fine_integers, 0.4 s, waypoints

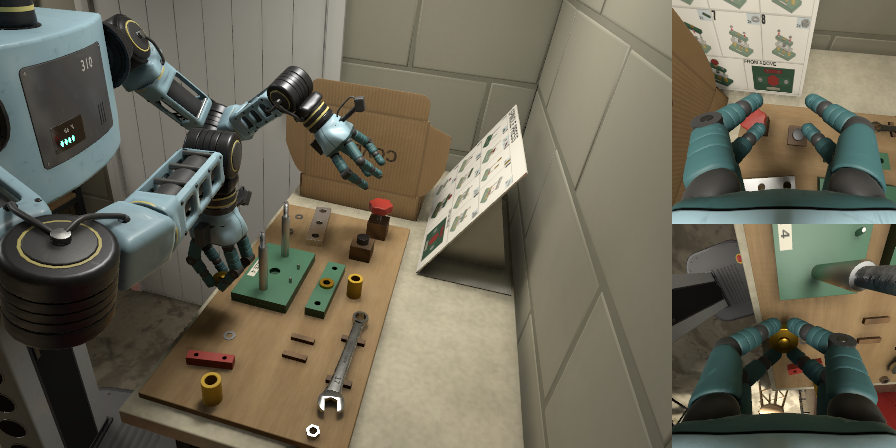R 351 -59 942, 0 0 -100, 97 -26 0, 5, tips 19 -10 130, 19 11 130, -19 11 130, -19 -10 130. L 582 192 1044, 76 -7 -64, -9 -100 0, 42, tips 19 29 131, 19 -29 131, -19 -29 131, -19 29 131. Base. Camera 563 -669 1443, -4 85 -52, 99 9 7
35090,-5879,94206,24919,19117,57,488,1877,-1038,13028,1857,1071,13048,-1857,1064,13035,-1857,-1042,13030,58150,19188,104376,28087,-1199,13099,4209,1857,2914,13119,1857,-2915,13101,-1857,-2915,13101,-1857,2867,13102,0,0,0

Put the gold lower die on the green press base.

37094,-2846,104063,26336,17120,73,0,1877,-338,12728,1857,-30,12548,-1857,-36,12535,-1857,58,12530,58148,19197,104378,28099,-1203,13091,4152,1857,2869,13126,1857,-2860,13138,-1857,-2859,13138,-1857,2956,13138,-16,41,0
